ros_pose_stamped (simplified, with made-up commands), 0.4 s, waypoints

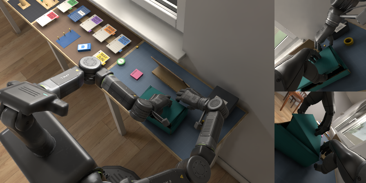R 574 -60 866, 13 36 -93, -15 93 34, 42, tips 15 18 124, 21 76 125, 4 75 125, -13 76 121, -27 78 110. L 457 -35 912, 9 1 -100, -99 -14 -9, 64, tips 15 -10 125, 21 -88 125, 4 -91 125, -12 -83 122, -27 -82 109. Base. Camera 46 -438 2007, 31 44 -84, 72 -69 -9
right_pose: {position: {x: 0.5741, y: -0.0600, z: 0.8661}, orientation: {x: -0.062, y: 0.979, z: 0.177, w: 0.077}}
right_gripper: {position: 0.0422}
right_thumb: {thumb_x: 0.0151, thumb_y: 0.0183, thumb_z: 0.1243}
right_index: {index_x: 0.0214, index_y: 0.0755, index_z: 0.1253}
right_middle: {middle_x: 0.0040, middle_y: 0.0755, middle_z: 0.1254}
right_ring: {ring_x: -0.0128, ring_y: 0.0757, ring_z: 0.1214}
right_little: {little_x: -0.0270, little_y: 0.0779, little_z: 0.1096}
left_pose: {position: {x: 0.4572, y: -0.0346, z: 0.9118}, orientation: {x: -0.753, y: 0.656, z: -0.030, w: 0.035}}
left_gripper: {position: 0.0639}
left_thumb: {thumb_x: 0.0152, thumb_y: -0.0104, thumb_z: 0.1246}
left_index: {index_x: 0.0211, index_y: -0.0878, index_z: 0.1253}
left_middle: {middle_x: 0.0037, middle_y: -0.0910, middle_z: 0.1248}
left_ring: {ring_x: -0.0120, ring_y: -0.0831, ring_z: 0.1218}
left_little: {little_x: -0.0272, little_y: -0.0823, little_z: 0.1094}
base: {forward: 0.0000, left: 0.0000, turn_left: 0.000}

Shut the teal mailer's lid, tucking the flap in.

right_pose: {position: {x: 0.5741, y: -0.0607, z: 0.8665}, orientation: {x: -0.054, y: 0.980, z: 0.174, w: 0.077}}
right_gripper: {position: 0.0417}
right_thumb: {thumb_x: 0.0152, thumb_y: 0.0188, thumb_z: 0.1246}
right_little: {little_x: -0.0272, little_y: 0.0775, little_z: 0.1096}
left_pose: {position: {x: 0.4453, y: -0.0358, z: 0.9052}, orientation: {x: -0.753, y: 0.657, z: -0.018, w: 0.022}}
left_gripper: {position: 0.0903}
left_thumb: {thumb_x: 0.0151, thumb_y: 0.0054, thumb_z: 0.1245}
left_index: {index_x: 0.0210, index_y: -0.0999, index_z: 0.1251}
left_middle: {middle_x: 0.0037, middle_y: -0.0987, middle_z: 0.1251}
left_ring: {ring_x: -0.0120, ring_y: -0.0985, ring_z: 0.1218}
left_little: {little_x: -0.0278, little_y: -0.0987, little_z: 0.1054}
base: {forward: -0.0001, left: -0.0002, turn_left: 0.000}
